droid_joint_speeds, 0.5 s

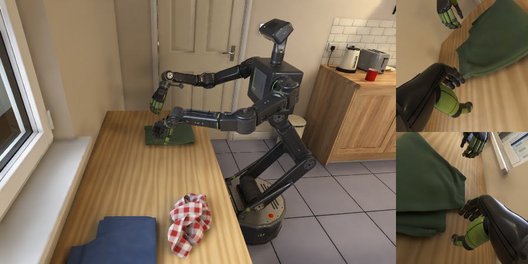R joints 59 26 -38 61 74 -72 -61, 643 -178 883, 22 -2 -98, 31 95 5, 46, tips 15 16 124, 21 77 126, 4 77 125, -13 77 122, -28 80 109. L joints 79 35 -85 64 107 -48 -56, 635 157 884, 22 0 -98, -32 95 -7, 45, tips 15 -17 125, 21 -77 125, 4 -77 125, -12 -77 122, -28 -80 109. Torso joints 396. Base. Camera 679 1243 1574, -17 -84 -51, -98 17 5

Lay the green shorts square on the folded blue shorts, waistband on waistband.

[-0.14, 0.33, 0.10, 0.56, -0.07, -0.16, 0.84, 0.50, 0.000, -0.003, -0.001, 0.000, 0.000, 0.000, 0.000, 0.003, 0.000, 0.000, 0.004, 0.000, 0.000, 0.000, 0.000, 0.24, 0.26, -0.22, 0.60, -0.36, 0.06, 1.18, 0.50, 0.000, 0.004, 0.000, 0.000, 0.000, 0.000, 0.000, -0.002, 0.000, 0.000, -0.005, 0.000, 0.000, -0.002, 0.000, 0.000, 0.000, 0.000, 0.000]
